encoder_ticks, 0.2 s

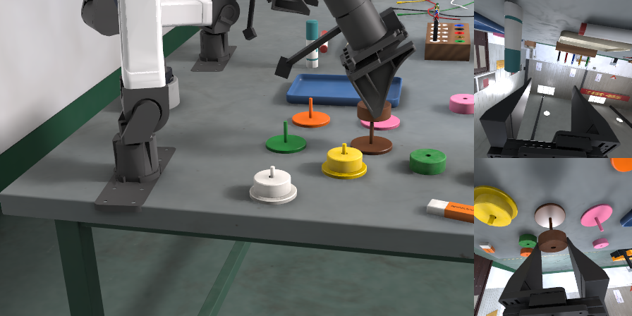R joints 22 3 116 33 98 13, 397 -183 69, 49 4 -87, -10 99 -1, 49. L joints -37 -85 170 23 46 -14, 268 316 108, 96 -15 -22, 16 99 2, 75. Camera 378 -1216 443, -17 90 -41, 99 16 -5
2293,2081,3367,2418,3166,2199,49,1630,1085,3977,2310,2567,1891,75

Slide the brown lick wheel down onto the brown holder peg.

2293,2086,3367,2418,3164,2199,44,1630,1085,3977,2310,2567,1891,75
